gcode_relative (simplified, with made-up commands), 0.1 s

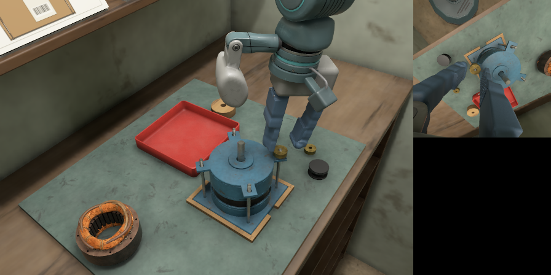R 449 -262 144, 13 5 -99, 91 38 14, 31. Camera 412 180 545, 25 -71 -66, -96 -28 -6

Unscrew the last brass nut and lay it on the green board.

G91 G1 X-0.7 Y0.9 Z-7.1
